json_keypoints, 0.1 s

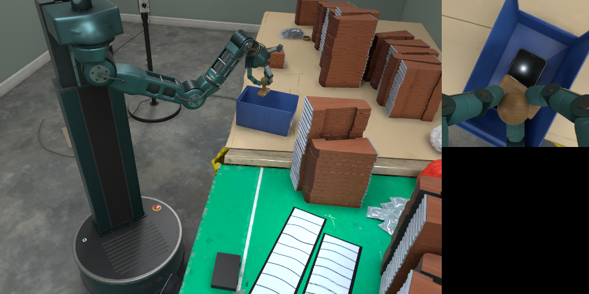R 200 616 1008, 10 34 -93, 51 -82 -25, 25, tips 0 -22 152, 17 10 152, -18 11 152. Camera 1211 -290 1705, -65 45 -61, 56 83 2
{"arm": {"points": [188.1, 574.2, 1120.4, 188.1, 634.3, 1014.1, 211.2, 596.8, 1002.7], "thumb": [0.0, -21.8, 152.0], "index": [17.4, 10.1, 152.0], "middle": [-18.4, 10.6, 152.1]}}

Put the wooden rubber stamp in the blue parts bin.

{"arm": {"points": [181.7, 578.8, 1113.7, 184.7, 632.9, 1005.5, 200.4, 608.0, 997.8], "thumb": [0.0, -11.9, 148.0], "index": [6.4, 3.1, 146.5], "middle": [-7.0, 2.2, 146.3]}}
